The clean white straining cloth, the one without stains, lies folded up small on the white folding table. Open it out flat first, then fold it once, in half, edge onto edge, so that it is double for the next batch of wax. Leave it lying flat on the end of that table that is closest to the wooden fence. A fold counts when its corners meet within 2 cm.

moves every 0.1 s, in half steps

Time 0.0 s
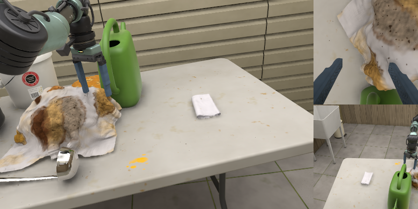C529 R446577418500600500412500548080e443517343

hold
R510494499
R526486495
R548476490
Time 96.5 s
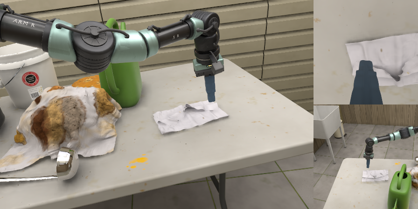C529 R532596423509599514401510494000e464531372

R449510483487466506500e490524482
R449510483485468505500e489524484
R449510483485468505500e489520484
R449512483487468506500
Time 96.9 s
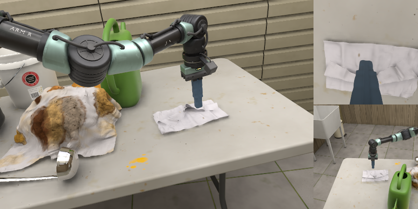C529 R521598419503600505405504469000e462537368

R452518483487468502500
R454526486488468500500
R460534489489468498500
R466542494490470497500
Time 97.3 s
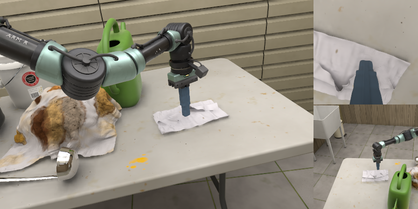C529 R511604416502600497416500446000e458542363

R475542503493482496500
R481536512
R480520525
R476506532
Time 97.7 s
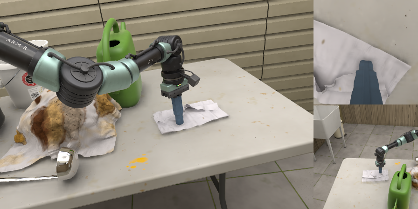C529 R506611419505600494420500440000e456545364

R474500536
R473500537e495508520
R473500537e494508522
R471500536
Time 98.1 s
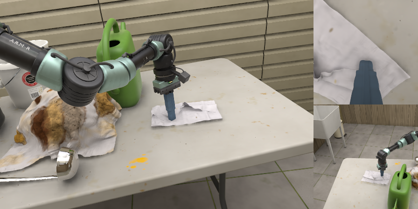C529 R500611427505600494420500440000e455546368

R471500536
R470500538
R468498541
R470496542
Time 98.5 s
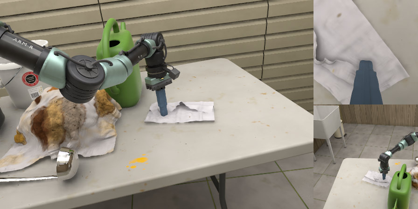C529 R494611435505600494420500440000e454547373

R474478538
R483460532502502501500
R518450513507512504500
R555448494512524507500
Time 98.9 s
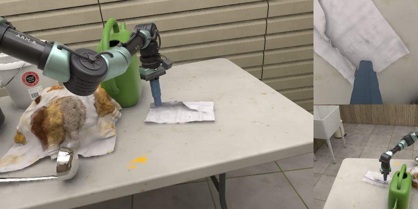C529 R492604441503600496418500443000e456544376

R575454480515530509500e519474495
R580462472514530508500
R580474460509528505500
R581484451505526503500
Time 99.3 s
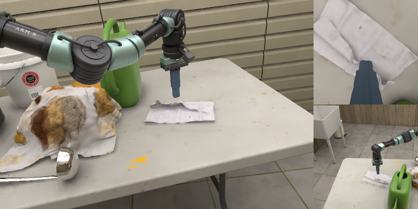C529 R509595435497600505407500463000e461537375

R581494444502524501500
R576498443501520498500
R562500451499516497500
R543500463498512499500
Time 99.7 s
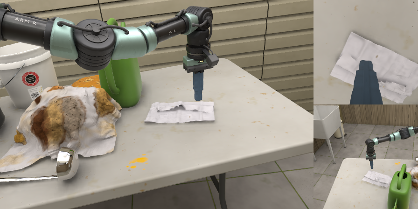C529 R525594423498600507403499478000e465529375

R522500483500506500500
R508500495
hold
hold
hold
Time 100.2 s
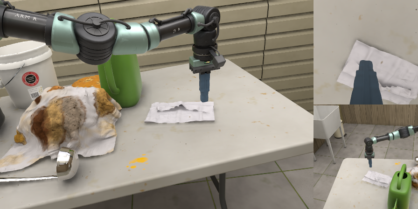C529 R528594421498600507402499480000e465527376

R497502501500510500500
R493502503501522498510
R491504504501528498507
R488504504500532500508e489524491
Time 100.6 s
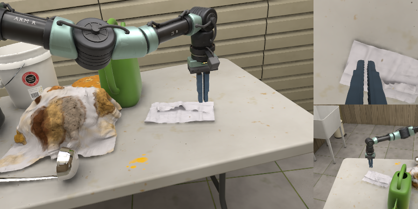C529 R526595422500600508400500494004e465530374

R490504505500534500500
R488506504501536498503
R489504503501536498500
R489504503503534499500
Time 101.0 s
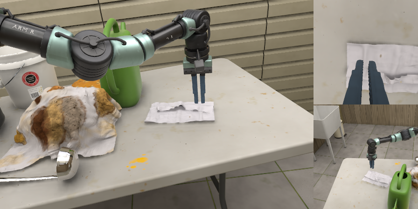C529 R524596423503600508402501520009e462535372

R490504505503534499500
R490504505500534500504
R488504504500534500500
R488504504501534498500
